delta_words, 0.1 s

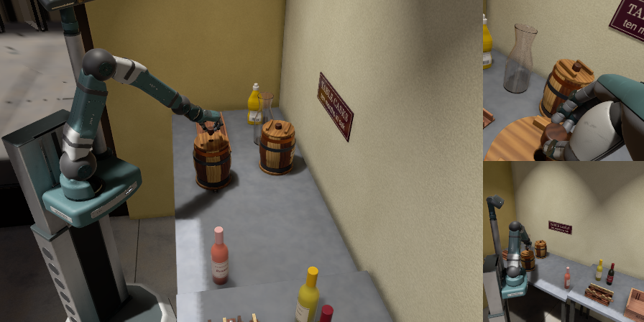R -124 889 1476, -2 92 38, 96 -9 28, 20, tips 16 28 124, 24 64 125, 6 63 125. Base. Camera 1169, 0 58 81, 100 -1 0

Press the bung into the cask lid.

R down 4 away 1 tipaway 0 close 15t503529488i497484494m499484493 B500500500
